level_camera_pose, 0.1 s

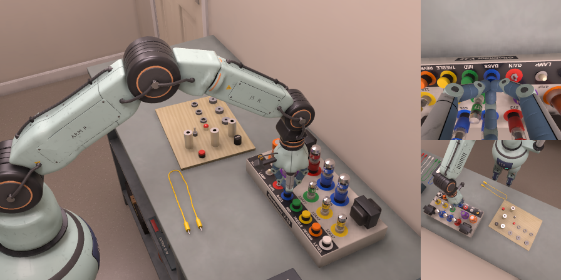R 171 860 793, 2 100 -2, 14 1 99, 0, tips 0 -8 144, 6 3 143, -7 3 143. Base. Camera 951, -3 66 75, 100 4 0
R543715448502600498514501599000t500500500i500500500m500500500 B500500500

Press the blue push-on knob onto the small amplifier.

R543717448502600498514501599011t500495502i505504503m495503503
